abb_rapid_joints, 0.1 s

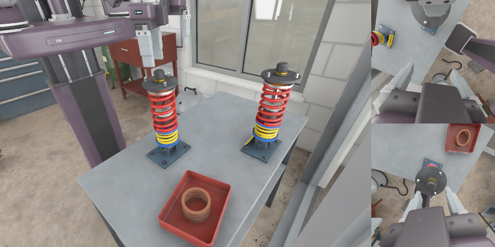R joints -30 21 39 73 0 48 0, 438 30 347, 0 0 -100, 51 -86 0, 60. L joints -4 3 34 111 1 33 -69, 367 168 361, -1 -1 -100, -95 -30 1, 94. Torso joints 825. Base. Camera 838 -279 479, -57 59 -57, 74 67 -4
T_ROB_R: MoveAbsJ [-30.1,20.7,39.0,72.5,-0.2,47.9,-0.2], vmax, fine, tool0;
T_ROB_R: g_MoveTo 60.2;
T_ROB_L: MoveAbsJ [-3.9,2.8,33.8,110.5,0.5,33.1,-69.0], vmax, fine, tool0;
T_ROB_L: g_MoveTo 93.8;
Set_torso [825.4];
Set_base [0.0,0.0,0.0];

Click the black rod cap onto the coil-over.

T_ROB_R: MoveAbsJ [-27.5,11.4,41.3,80.8,-0.1,46.9,-0.4], vmax, fine, tool0;
T_ROB_R: g_MoveTo 84.4;
T_ROB_L: MoveAbsJ [-3.9,2.8,33.8,110.5,0.5,33.1,-68.9], vmax, fine, tool0;
Set_base [0.0,0.1,0.0];
